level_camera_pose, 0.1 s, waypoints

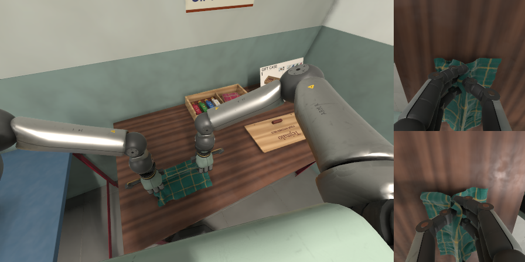R 29 663 312, 0 100 -2, 38 -1 -92, 0, tips 0 -13 144, 23 -2 144, 0 4 148, -23 -6 144. L -182 664 221, 1 100 -2, -39 2 92, 0, tips 0 10 146, 23 6 143, 0 -5 148, -23 6 144. Base. Head -12 50. Camera 1534, 0 77 64, 100 0 0
R507666328500600498538499408000t500500500i500500500m500500500r500500500 L454666305501600498461502592000t500500500i500500500m500500500r500500500 B500500500 E500500

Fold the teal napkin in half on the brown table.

R508657328499600498538498408000t500512495m500490496r500499499 L454657305501600498461502592001t500486493i500501500m500512495r500501500 E503497
